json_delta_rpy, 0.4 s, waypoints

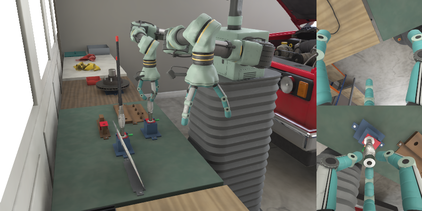R 429 -54 190, 0 0 -100, 1 -100 0, 29, tips 0 -23 146, 20 11 146, -19 11 147. L 444 443 303, 0 0 -100, 0 -100 0, 142, tips 0 82 147, 71 -41 147, -71 -41 147. Base. Camera 840 1120 617, -34 -87 -35, -93 36 0

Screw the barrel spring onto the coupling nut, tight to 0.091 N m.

{"right": {"position": {"x": 0.2, "y": 0.0, "z": 0.1}, "rotation": {"roll": 0.3, "pitch": 0.1, "yaw": 59.0}, "index": {"index_x": -0.1, "index_y": -0.2, "index_z": 0.3}, "middle": {"middle_x": 0.0, "middle_y": 0.0, "middle_z": -0.3}}, "left": {"position": {"x": 0.2, "y": 0.0, "z": -0.1}}}
